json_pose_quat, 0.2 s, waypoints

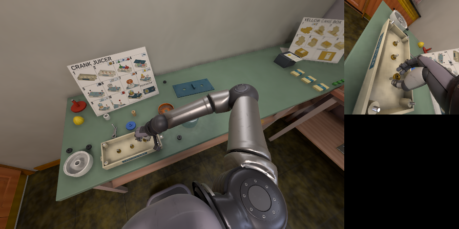R 408 8 49, 4 -2 -100, 50 86 1, 23, tips 12 22 104, 20 57 106, 5 57 105, -8 34 55. Base. Head -22 55. Camera 118 -29 634, 53 -21 -82, -37 -93 0
{"arm": {"position": [0.408, 0.008, 0.049], "rotation": [0.024, 0.260, 0.965, -0.002], "gripper": 0.023, "thumb": [0.012, 0.022, 0.104], "index": [0.020, 0.057, 0.106], "middle": [0.005, 0.057, 0.105], "ring": [-0.008, 0.034, 0.055]}, "base": [0.000, 0.000, 0.000], "head": [-0.383, 0.958]}

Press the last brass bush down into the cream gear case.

{"arm": {"position": [0.408, 0.006, 0.053], "rotation": [0.015, 0.260, 0.966, -0.001], "gripper": 0.022, "thumb": [0.012, 0.021, 0.104], "index": [0.020, 0.056, 0.106], "ring": [-0.008, 0.033, 0.054]}, "head": [-0.381, 0.957]}
